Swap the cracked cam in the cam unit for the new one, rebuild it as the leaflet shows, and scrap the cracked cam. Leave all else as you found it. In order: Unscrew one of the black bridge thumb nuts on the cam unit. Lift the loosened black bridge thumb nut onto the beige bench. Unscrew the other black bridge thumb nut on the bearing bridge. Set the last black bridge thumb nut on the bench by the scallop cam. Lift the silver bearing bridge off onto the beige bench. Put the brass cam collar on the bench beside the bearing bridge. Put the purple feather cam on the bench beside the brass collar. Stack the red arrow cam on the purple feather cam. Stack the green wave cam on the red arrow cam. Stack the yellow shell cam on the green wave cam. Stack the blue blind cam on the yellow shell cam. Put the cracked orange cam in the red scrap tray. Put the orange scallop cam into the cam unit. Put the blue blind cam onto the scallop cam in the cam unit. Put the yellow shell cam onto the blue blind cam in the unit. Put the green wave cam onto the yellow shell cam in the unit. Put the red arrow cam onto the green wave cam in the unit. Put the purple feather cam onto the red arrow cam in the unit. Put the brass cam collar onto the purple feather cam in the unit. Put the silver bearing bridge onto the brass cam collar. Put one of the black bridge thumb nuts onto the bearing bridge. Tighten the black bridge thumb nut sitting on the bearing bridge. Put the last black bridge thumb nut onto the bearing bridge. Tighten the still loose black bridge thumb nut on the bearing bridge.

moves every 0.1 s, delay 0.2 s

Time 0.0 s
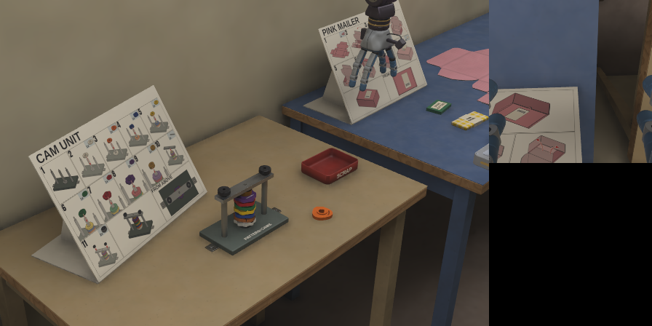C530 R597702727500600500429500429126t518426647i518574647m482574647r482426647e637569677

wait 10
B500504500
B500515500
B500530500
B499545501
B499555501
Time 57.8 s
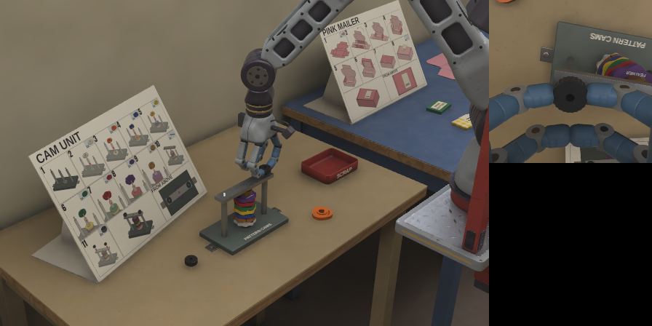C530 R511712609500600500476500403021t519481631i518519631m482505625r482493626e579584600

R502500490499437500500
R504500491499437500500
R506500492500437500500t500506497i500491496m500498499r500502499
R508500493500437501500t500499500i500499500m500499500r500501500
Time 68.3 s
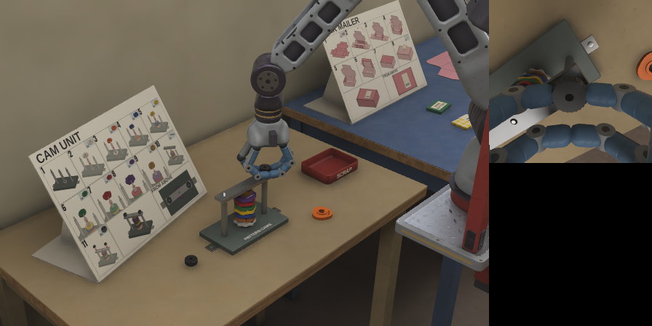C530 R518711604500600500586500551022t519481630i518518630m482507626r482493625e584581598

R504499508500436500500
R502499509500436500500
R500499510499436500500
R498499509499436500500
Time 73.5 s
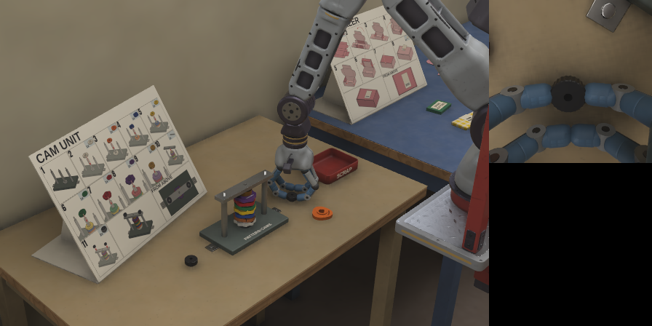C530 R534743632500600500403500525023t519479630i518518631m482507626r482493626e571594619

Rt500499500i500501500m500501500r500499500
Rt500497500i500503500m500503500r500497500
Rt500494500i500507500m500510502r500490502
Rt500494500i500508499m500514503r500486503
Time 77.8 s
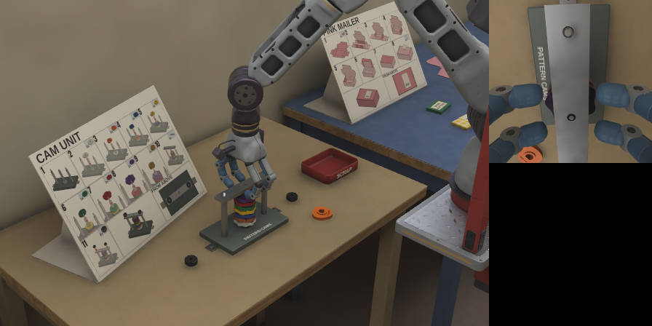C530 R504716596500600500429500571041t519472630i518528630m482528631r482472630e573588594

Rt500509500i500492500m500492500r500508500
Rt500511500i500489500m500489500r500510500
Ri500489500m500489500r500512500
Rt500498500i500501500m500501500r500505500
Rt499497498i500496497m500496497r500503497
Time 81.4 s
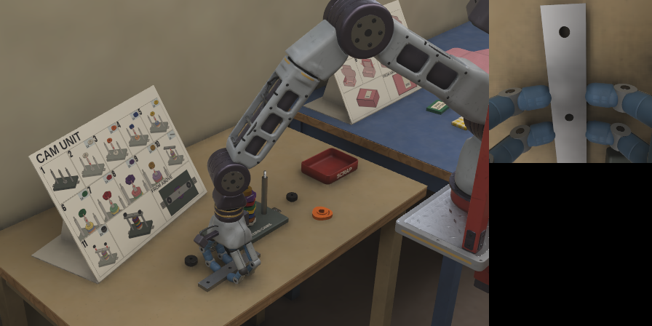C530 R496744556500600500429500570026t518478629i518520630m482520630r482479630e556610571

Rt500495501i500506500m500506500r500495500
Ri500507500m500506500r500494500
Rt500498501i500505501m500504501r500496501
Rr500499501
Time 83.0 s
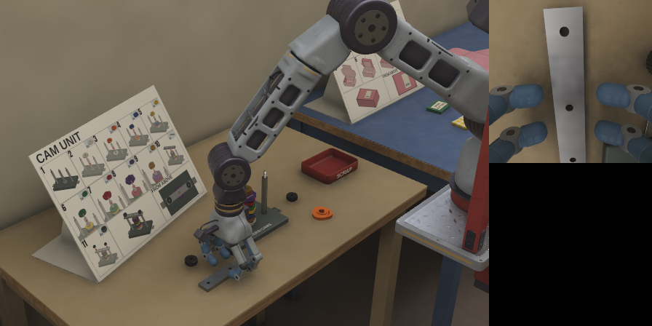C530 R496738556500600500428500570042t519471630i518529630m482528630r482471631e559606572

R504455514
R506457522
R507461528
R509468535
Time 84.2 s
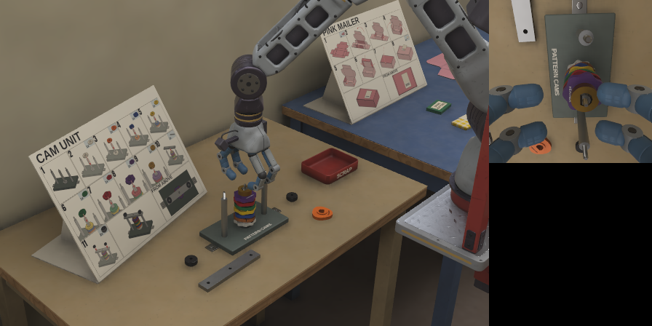C530 R507710597500600499429500570042t519471630i518529630m482529630r482471631e578585594

R501522505
R500518500
R500512500
hold
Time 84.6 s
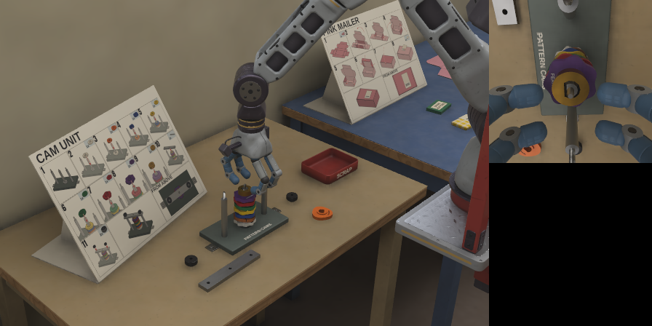C530 R507717599500600500428500570042t519471630i518529630m482529630r482471631e574588596

R500501500
hold
Rt500504500i500497500m500497500r500503500
Rt500507500i500493500m500493500r500507500
Rt500510500i500490500m500490500r500510500
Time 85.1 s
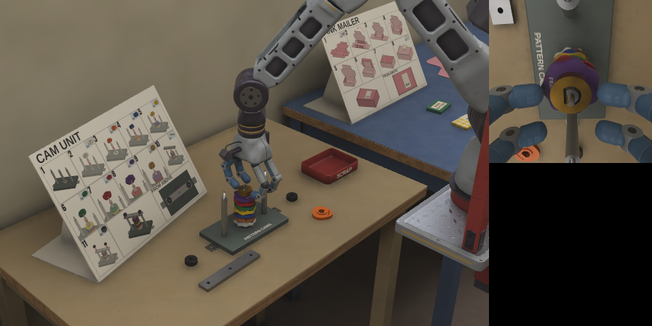C530 R507719599500600500428500570041t519472630i518529630m482529630r482471631e573588596

Rt500509500i500489500m500489500r500511500
Rt500502501i500498500m500489500r500511500
Rt500500498i500492496m500495497r500505497
Rt499505494i500484490m500490492r500510492
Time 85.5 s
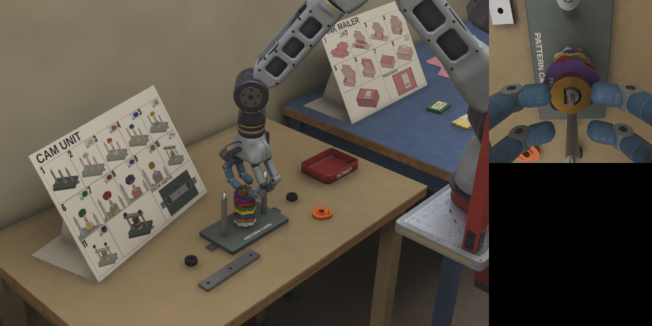C530 R507718599500600500428500570028t519479631i518523632m482519630r482482631e574588596

Rt499511493i500478487m500486489r500514489
Rt500511494m500488492r500512492
Rt501516494i500476488m500489496r500511496
Rm500492498
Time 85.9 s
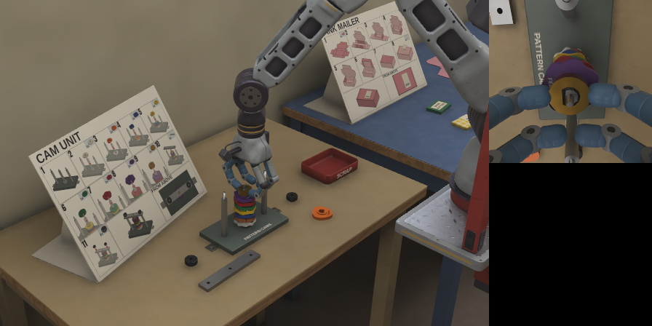C530 R507719599500600500429500570027t518478629i518521629m482506622r482494623e573588596

Ri500475488r500509497
Rt499515492m500491496r500509495
R500498500
R500495500
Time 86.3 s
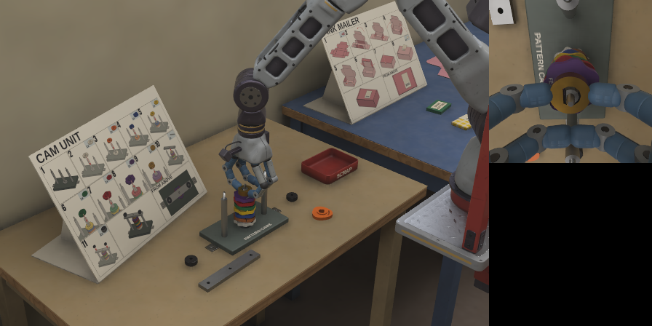C530 R507718599500600500429500570026t519479630i518521631m482506625r482494625e574588596

R500489500
R500482500
R505481495
R514487486
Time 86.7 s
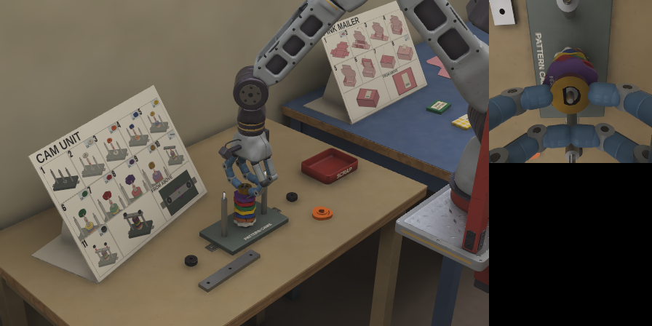C530 R507715599500600500429500570026t518479630i518521631m482506625r482494626e576586596

R524498476
R532511469
R534523467i499474485
R533531468500501500500
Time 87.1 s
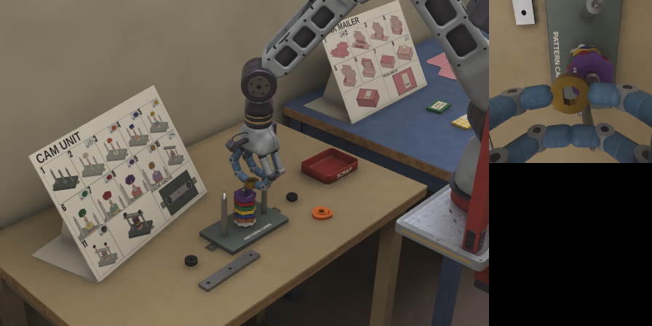C530 R514712592500600500428500570026t518479630i518521631m482506625r482494626e582582592

R528538472
R524543477
R517545484
R511543491
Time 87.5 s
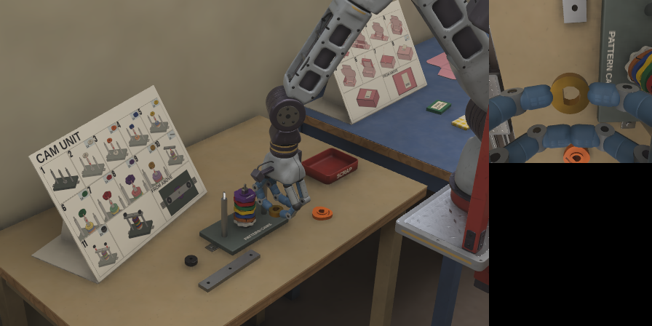C530 R527726580500600500429500571026t518479630i518521631m482506625r482494626e578585585

R505535496
R502522498
R500510499t500508496i499486494m500495497r500505497
R500504500t500500499i500499500m500499500r500501500
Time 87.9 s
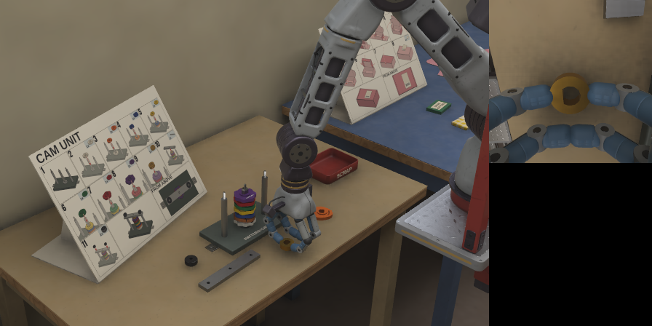C530 R531743576500600500429500571026t518479630i518521631m482506625r482494626e569593582

Rt500499500i500500501m500501500r500499500
Ri500501500
Rt500500499m500501500r500499500
Rt500499500i500501500m500501500r500499500
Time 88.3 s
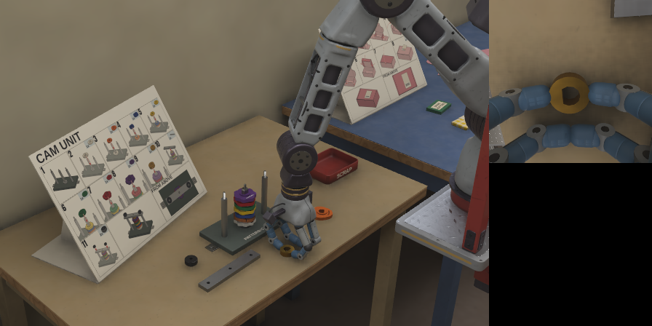C530 R531744576500600500429500571029t518477631i518522632m482507626r482493626e568594582

Rt500496499i500505499m500505500r500495500
Rt500492501i500509499m500514502r500486502
Rt501494500i500510499m500517504r500483504
Rt501498500i500504500m500514504
Rt501500500i500501500m500510503r500490502
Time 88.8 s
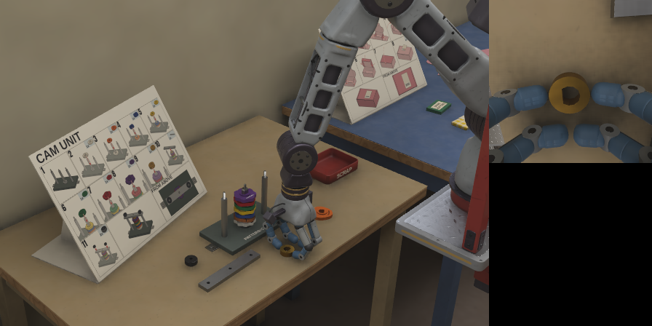C530 R531744576500600500429500571041t518471631i518528631m482515627r482485627e568594582

Rt500501500i500499500r500494501
Ri500498500m500504501
hold
hold
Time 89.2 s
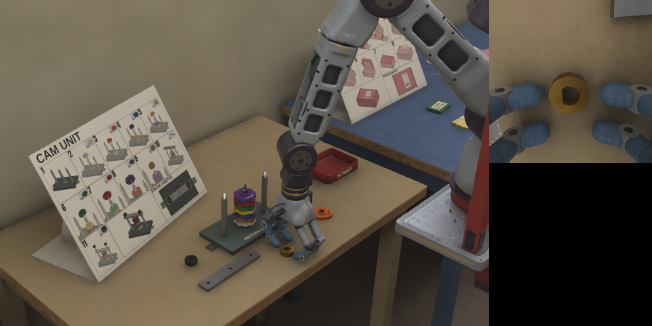C530 R531744576500600500429500571043t518471631i518530631m482528631r482472630e568594582

hold
R500492500
R499482500t500499500i500501500m500501500r500498500
R497469502t500497500i500503500m500503500r500497500
R493461505
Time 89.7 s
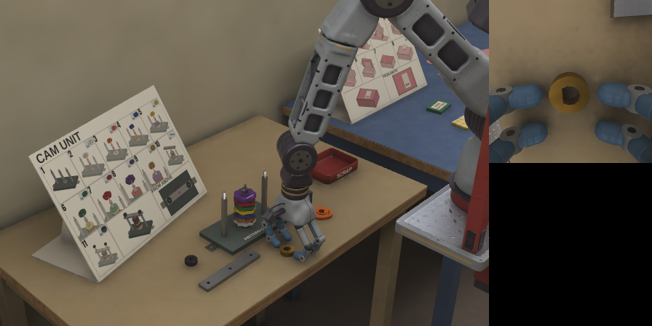C530 R531742576500600500429500571042t518471631i518529631m482529631r482471630e570592582

R486456511i500502500
R478457516
R471461521
R466466525
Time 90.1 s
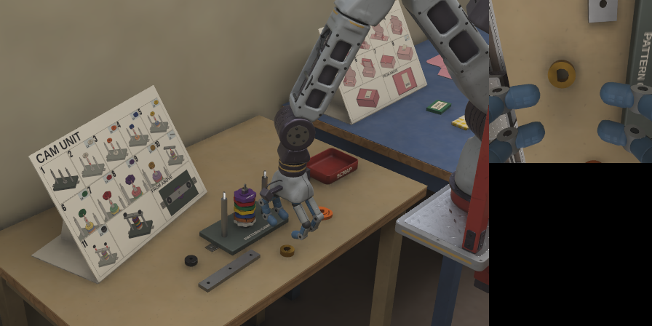C530 R527725579500600500429500570048t518468631i518532631m482531631r482469630e580583586

R463474528
R462480528
R467492524
R476504518
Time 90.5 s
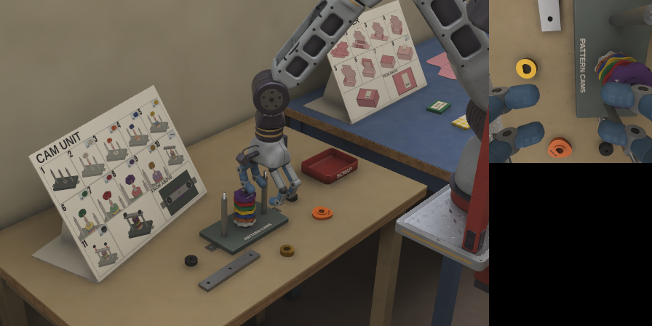C530 R513712590500600500429500571048t518468631i518532631m482532631r482469630e579584592

R487518510
R495527504
R500525500
R501517499
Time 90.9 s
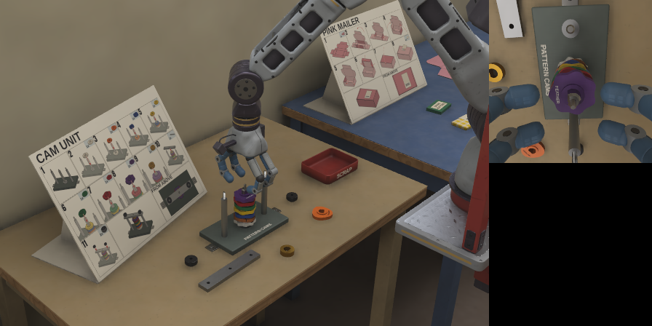C530 R504715596500600500429500571048t518468631i518532631m482532631r482469630e572589594

R500507499
hold
R500500500
Rt500501500i500498500m500498500r500501500
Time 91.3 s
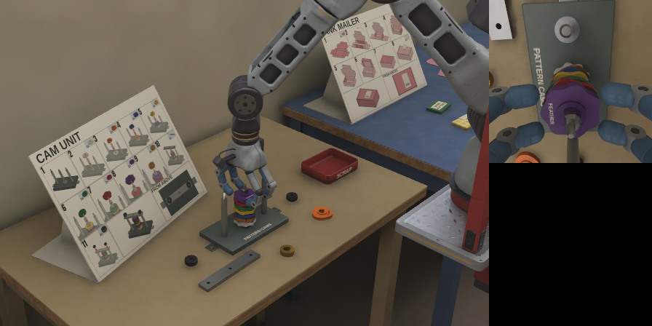C530 R504721596500600500429500571048t518468631i518532631m482532631r482469630e570591594

Rt500505500i500495500m500495500r500505500
Rt500508500i500492500m500491500r500508500
Rt500510500i500489500m500489500r500511500
Rt500511500i500488500m500488500r500512500
Rt500499500i500498499m500498499r500501500
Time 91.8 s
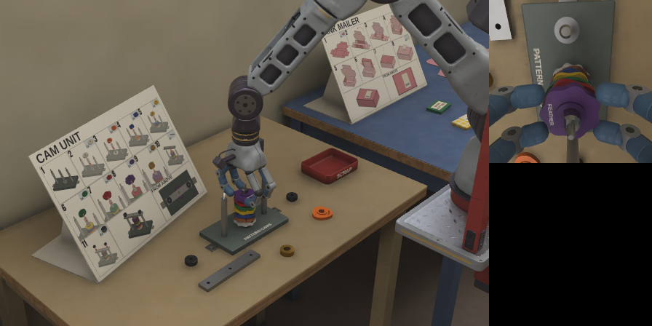C530 R504721596500600500429500571035t518475631i518526631m482525631r482475630e570591594

Rt500501498i500494496m500494496r500505497
Rt500504495i500489493m500489493r500509494
Rt500505497i500490495m500490495r500509495
Rt500503498i500493497m500493497r500506497
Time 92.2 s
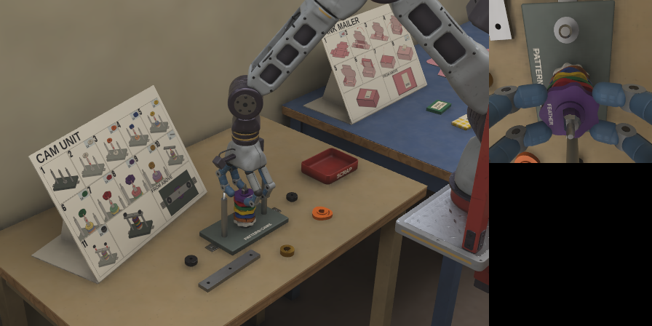C530 R504722596500600500429500571034t518475630i518525630m482523630r482476630e570591594

Rm500494498
hold
Rt500504499i500492497m500493497r500508497
R500499500t500505498i500490496m500491496r500510496
R500495500i500489496m500490496
R500489500
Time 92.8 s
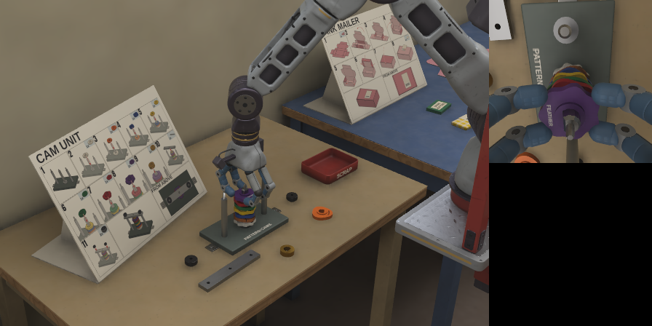C530 R504721596500600500429500571034t519475630i518525630m482523630r482476630e570591594

R500479500t500503499i500493498m500494498r500506498
R502473498
R508478493
R516490486
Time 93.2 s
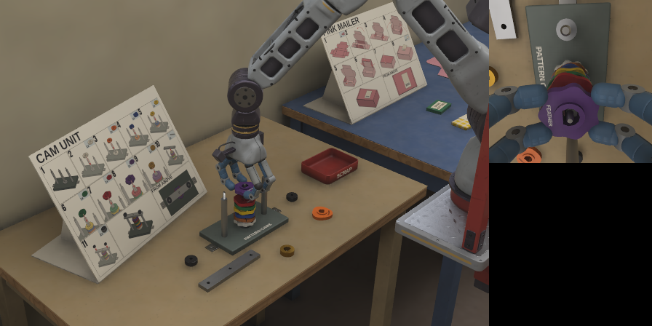C530 R504714596500600500429500571034t519475630i518524630m482523630r482476630e574588594

R525502478
R532511473
R534519472
R532523473
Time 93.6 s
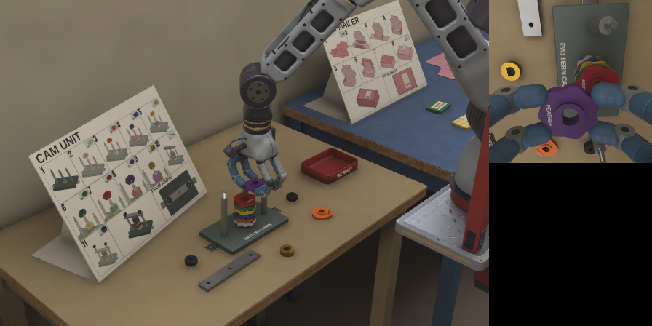C530 R514713588500600500429500571034t519475630i518525630m482523630r482476630e580583590

R530527474
R527530477
R519530484
R512526490
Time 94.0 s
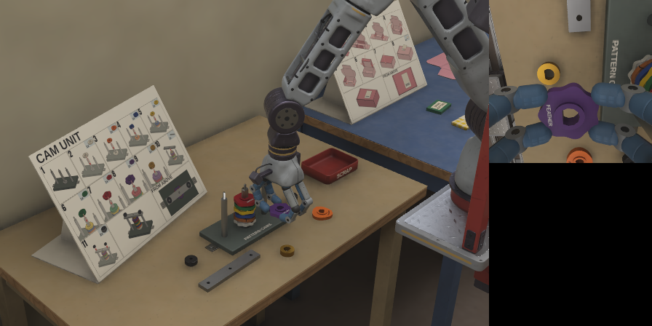C530 R527726576500600500429500570034t519475630i518524630m482523630r482476630e580584584

R505516496
hold
R500500500
hold
